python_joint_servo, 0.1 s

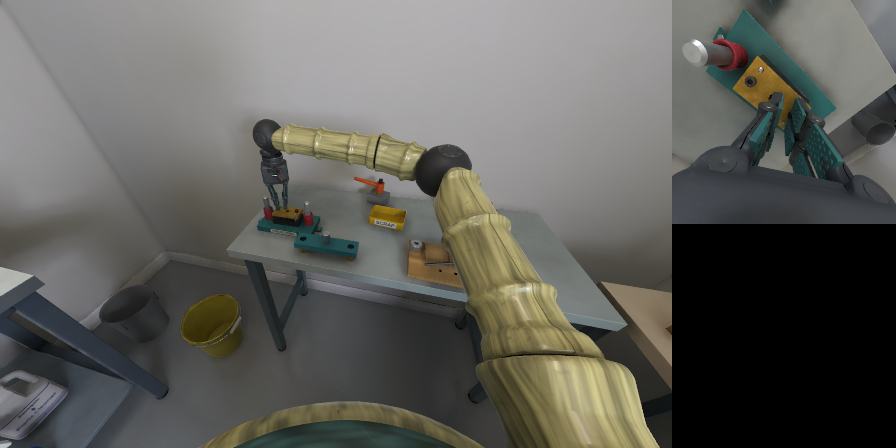R joints 101 12 86 76 100 92 -124, 825 116 953, 0 -1 -100, -13 99 -1, 14. Torso joints 524. Camera 136 -9 1384, 78 -8 -62, -10 -99 0
arm.servo_j([1.759, 0.211, 1.510, 1.318, 1.753, 1.602, -2.164])
arm.gripper.move(0.014)
torso.move(0.524)

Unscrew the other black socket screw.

arm.servo_j([1.760, 0.185, 1.505, 1.285, 1.760, 1.592, -2.032])
